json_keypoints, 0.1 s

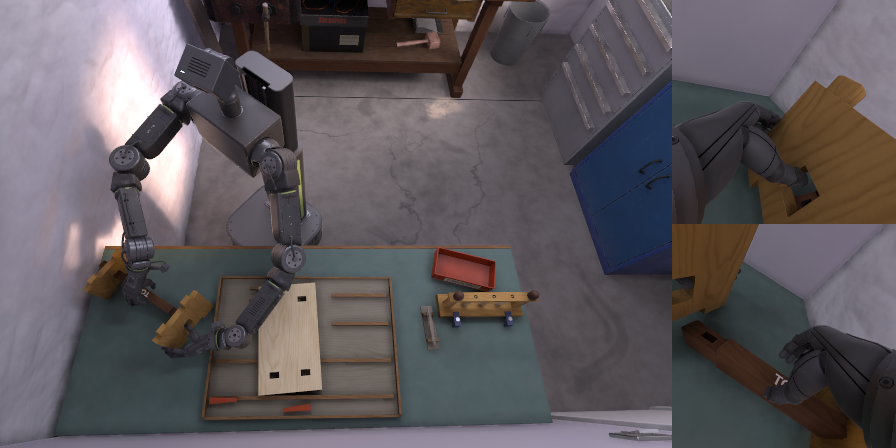R 633 121 105, -1 1 -100, 98 20 -1, 44, tips 13 11 105, 17 67 106, 4 68 106, -11 68 102, -23 70 92. L 662 290 96, 15 -97 -18, -99 -15 -1, 72, tips 13 0 105, 17 -86 105, 3 -84 105, -11 -84 102, -23 -81 89. Base. Camera 509 748 1306, -36 -24 -90, -63 77 5
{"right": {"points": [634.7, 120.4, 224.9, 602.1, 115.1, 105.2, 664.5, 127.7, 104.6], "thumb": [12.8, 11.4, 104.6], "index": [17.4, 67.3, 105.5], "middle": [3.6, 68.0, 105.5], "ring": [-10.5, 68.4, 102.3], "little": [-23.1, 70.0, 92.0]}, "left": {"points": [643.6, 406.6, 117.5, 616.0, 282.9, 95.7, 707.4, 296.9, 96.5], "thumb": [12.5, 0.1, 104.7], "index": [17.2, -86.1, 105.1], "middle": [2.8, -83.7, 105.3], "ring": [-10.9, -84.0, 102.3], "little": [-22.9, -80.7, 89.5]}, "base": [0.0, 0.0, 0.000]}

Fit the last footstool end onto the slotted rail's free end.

{"right": {"points": [634.4, 120.4, 221.0, 601.9, 115.2, 101.3, 664.2, 127.7, 100.7], "thumb": [12.9, 11.2, 104.6], "index": [17.4, 66.9, 105.5], "ring": [-10.5, 67.8, 102.3]}, "left": {"points": [643.8, 406.4, 114.3, 623.4, 283.6, 93.8, 700.0, 295.3, 94.0], "thumb": [17.3, -35.8, 100.7], "index": [17.4, -68.4, 108.2], "middle": [3.2, -71.9, 105.1], "ring": [-10.4, -76.8, 103.1], "little": [-23.0, -80.7, 89.5]}}
